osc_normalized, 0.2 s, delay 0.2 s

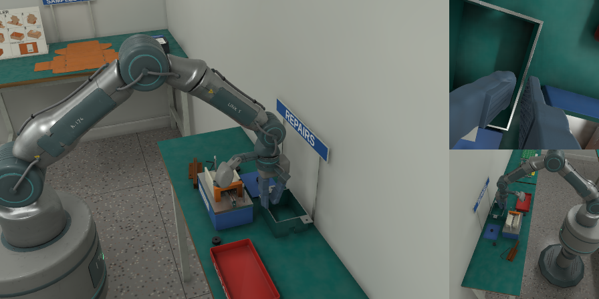R 662 77 86, 0 0 -100, -99 -17 0, 11. Base. Camera 438 -901 898, 9 84 -53, 99 -13 -3

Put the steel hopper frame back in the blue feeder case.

[-0.001, 0.002, -0.016, 0.000, 0.000, 0.000, 0.76, 0.000, 0.000, 0.000]
